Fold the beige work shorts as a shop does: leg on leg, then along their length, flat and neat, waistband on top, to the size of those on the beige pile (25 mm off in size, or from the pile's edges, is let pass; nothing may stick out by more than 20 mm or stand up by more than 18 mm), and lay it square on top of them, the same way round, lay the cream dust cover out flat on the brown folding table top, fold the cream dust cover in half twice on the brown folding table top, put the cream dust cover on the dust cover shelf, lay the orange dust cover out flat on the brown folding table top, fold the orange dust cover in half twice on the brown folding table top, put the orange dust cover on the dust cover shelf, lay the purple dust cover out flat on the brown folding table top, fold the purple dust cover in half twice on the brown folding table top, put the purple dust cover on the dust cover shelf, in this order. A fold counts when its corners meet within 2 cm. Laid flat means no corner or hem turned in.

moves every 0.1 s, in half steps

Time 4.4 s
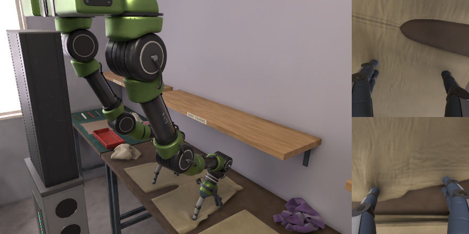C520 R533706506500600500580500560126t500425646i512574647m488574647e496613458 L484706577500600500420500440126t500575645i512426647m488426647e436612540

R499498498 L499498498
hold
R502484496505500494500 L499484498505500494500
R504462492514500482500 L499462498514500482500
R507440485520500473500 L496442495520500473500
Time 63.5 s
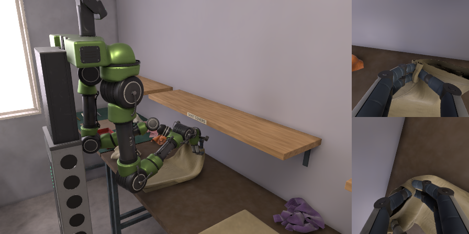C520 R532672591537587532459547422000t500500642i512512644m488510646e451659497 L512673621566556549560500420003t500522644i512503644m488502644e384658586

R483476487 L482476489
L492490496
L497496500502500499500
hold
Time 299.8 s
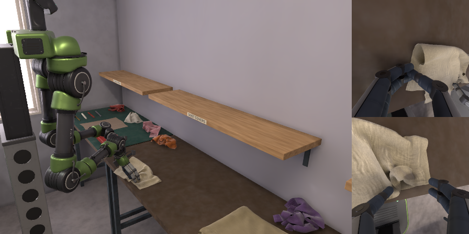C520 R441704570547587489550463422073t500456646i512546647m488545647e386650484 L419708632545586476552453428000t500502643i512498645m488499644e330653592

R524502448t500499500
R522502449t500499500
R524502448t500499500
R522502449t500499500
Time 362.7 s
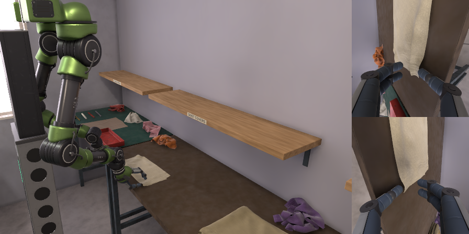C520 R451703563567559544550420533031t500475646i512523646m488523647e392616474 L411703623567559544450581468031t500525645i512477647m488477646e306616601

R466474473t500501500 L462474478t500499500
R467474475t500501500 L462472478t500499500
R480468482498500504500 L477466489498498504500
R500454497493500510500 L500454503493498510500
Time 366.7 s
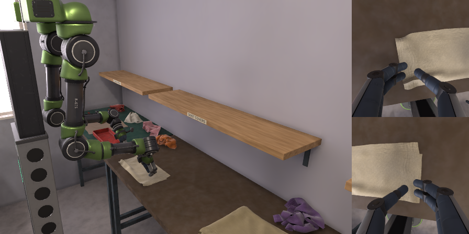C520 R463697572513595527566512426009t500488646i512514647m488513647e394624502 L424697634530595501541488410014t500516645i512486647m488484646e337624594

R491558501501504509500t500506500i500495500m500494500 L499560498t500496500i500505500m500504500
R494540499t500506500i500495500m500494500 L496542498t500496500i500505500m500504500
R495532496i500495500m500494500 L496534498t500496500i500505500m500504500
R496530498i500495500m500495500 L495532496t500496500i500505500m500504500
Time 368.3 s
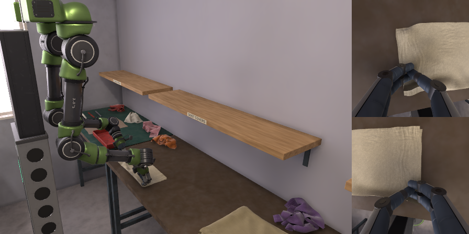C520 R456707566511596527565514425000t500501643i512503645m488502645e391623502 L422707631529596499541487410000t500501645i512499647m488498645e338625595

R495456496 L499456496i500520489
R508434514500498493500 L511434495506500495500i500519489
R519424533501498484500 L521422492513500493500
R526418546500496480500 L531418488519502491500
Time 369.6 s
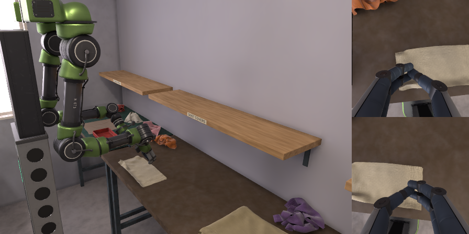C520 R464682579529591528569500427000t500500643i512503645m488502645e391623498 L431682629537592516540500408000t500502645i512498646m488497646e329623592

Rt500517489i500486493m500485492 Lt500491496
Lt500490495i500509496m500509496
Lt500492496i500506497m500507497
Lt500493497m500506498
hold
Lt500494497i500505498m500505498
Lt500497498i500503499m500503499
hold
Lt500496498i500504498m500504498
Lt500493496i500506497m500506497
Lt500492496
Lt500490495i500507496m500507496
Lt500489495i500509496m500509496
Lt500489494i500509496m500509496
Lm500508496
Lt500492496i500506497m500506497
Li500507497m500507497
Lt500491495i500507496
Lt500492496
Li500507497
Lt500490495i500508496m500508496
hold
Lt500491495
hold
Lt500490495m500508496
Li500509496m500509496
hold
Li500508496m500508496
Lt500491496m500507497
Li500507497
Lt500492496
Lt500494497i500505498m500505498
Lt500495498i500504498m500504498
hold
Lt500495498
Lt500496498i500504498m500504498
hold
hold
Lt500495497
Lt500494497i500505498m500505498
Lt500493496i500506497m500506497
Lt500492496i500507497m500507497
Lt500491496
Lt500491495i500508496m500508496
Lt500492496i500507497m500507497
Lt500493496i500506497m500506497
Lt500492496i500507497m500507497
hold
Li500507496
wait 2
Lt500490495i500508496m500508496
Lm500509496
hold
Lm500508496
L497502500t500491495
L489520491499498506500t500498497i500501498m500501498
L475542483498496511500t500515501i500486501m500486501
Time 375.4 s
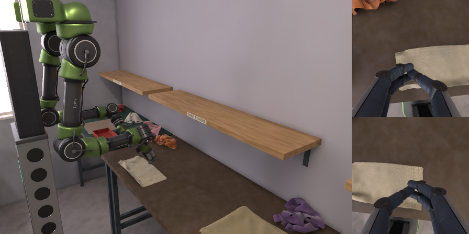C520 R464682579529591528569500427000t500500643i512503645m488502645e391623498 L430682629536592516540500408000t500502644i512498646m488498645e329623592

L464562474497494517500t500528502i500472501m500472501
L459572471497494520500i500475502m500475502
L458576469496492522500t500520501i500480501m500480501
L458574469496492522500i500490500m500490500
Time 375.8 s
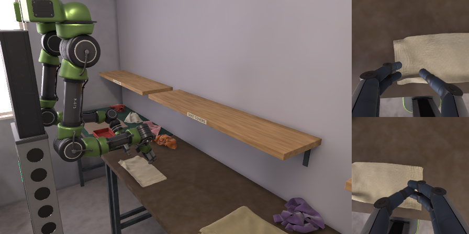C520 R464682578529591528569500427000t500500643i512503645m488502645e391623498 L425693625527595516543503410040t500529646i512472647m488472647e327623592

L466564473497494517500
L477548482
L487534489
L493526493500500503500
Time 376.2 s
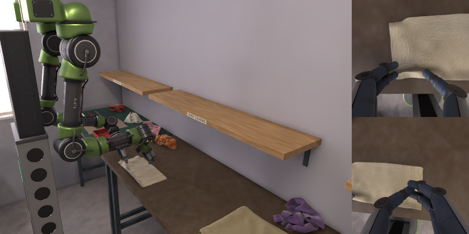C520 R464682579529591528569500427000t500500643i512503645m488502645e391623498 L420702621519597515545505411050t500534646i512467647m488467647e327623593

L493522493
L491518494
L489516491
L487514492
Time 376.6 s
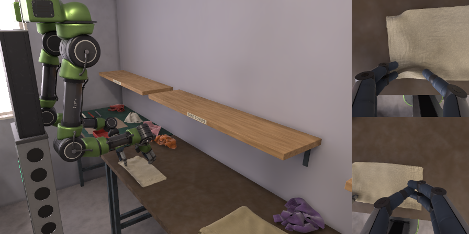C520 R464682579529591528569500427000t500500643i512503645m488502645e391623498 L419705621518597515545505411050t500534646i512467647m488467647e327623593

L489514491
L489514491
L487512489
L486506491
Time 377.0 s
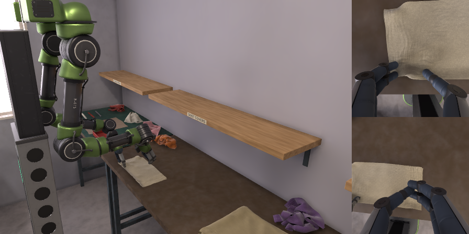C520 R464682578529591528569500427000t500500643i512503645m488502645e391623498 L417707619518597515545505411050t500534646i512467647m488467647e325622593

L490486493
L493462497
L505434506501502492500
L516414518503502483500
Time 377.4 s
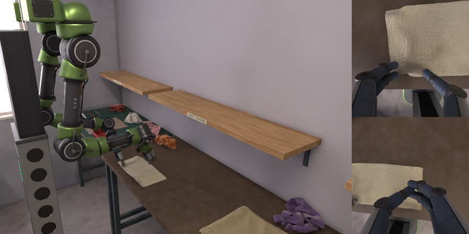C520 R464682579529591528569500427000t500500643i512503645m488502645e391623498 L416703619519597515545505411050t500534646i512467647m488467647e323622592

L524402527504504478500
L528400529504504475500
L524420522503504480500
hold
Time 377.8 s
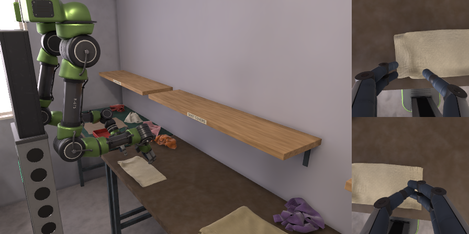C520 R464682578529591528569500427000t500500643i512503645m488502645e391623498 L421688623531594516543501410050t500534646i512467647m488467647e321621588

hold
L501492502500500497500
hold
hold
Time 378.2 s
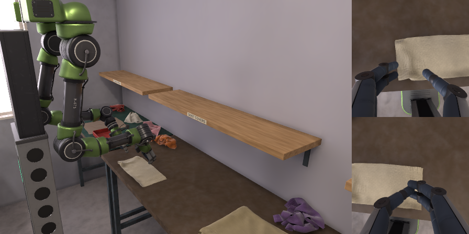C520 R464682579529591528569500427000t500500643i512503645m488502645e391623498 L422686623533593516543500410050t500534646i512467647m488467647e321620588

R513508511494480485500 L501504492502500499500t500502500i500498500m500497500
R526516523486458471500t500508494i500494496m500493496 L504508482503500498500t500505500i500495500m500495500
R535520534481442460500t500485501i500514501m500514501 L507512475m500495500
R538520542478434456500t500467503i500526502m500529502 L509514471505498496500
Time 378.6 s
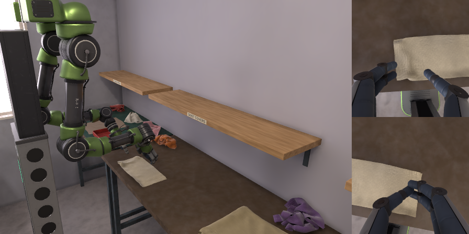C520 R467684581535589528579488440000t500497642i512505644m488504645e395624500 L422686622534592517543501410057t500538646i512464647m488464647e320620589

R533518545478430456500t500464503i500532502m500534501 L509514471505498496500
R531516549478426459500i500524501 L508514470505498496500
R523516552477424462500t500488500i500514500m500513500 L508512470504500495500
R519516553478424466500 L507512468504500495500
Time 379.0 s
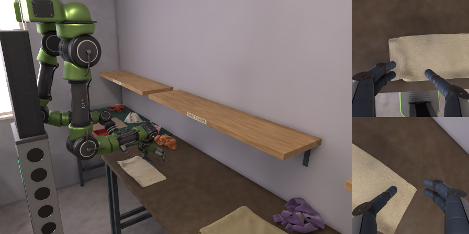C520 R472687589543584534590463476056t500463645i512535647m488536646e403625506 L424689617535591520544503410059t500539646i512463647m488462647e317620591

R512516553478424469500 L508512467504498495500
R506516553477422472500m500501500 L508512467505498496500
R500516552477422472500 L509514469505498496500
R496518552477420475500 L508514470505500496500
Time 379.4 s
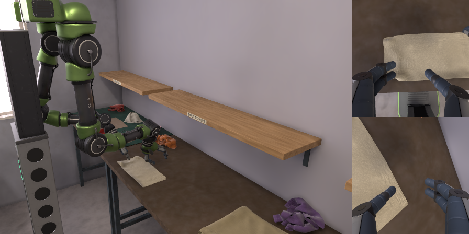C520 R474690597541581542583448519060t500461646i512538647m488538647e410625513 L425691612537590523545504411059t500539646i512463647m488462647e315619595

R492520550476420478500 L508514470505500494500
R488520548474420482500 L508512470
R483522545474420484500 L507512468505498496500
R479520542472420486500 L508512470505498496500
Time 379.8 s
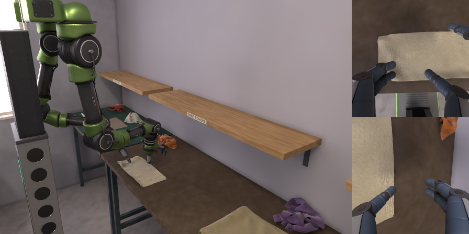C520 R473693605531583547560445558060t500461646i512538647m488538647e415625521 L427693608539589525545505411059t500539646i512463647m488462647e315619599

R475522538472420488500 L508512470505498496500
R473520534469420491500 L508512470505498496500
R471520528467420492500 L508514470505498496500
R470518524466420495500 L508514470504498495500
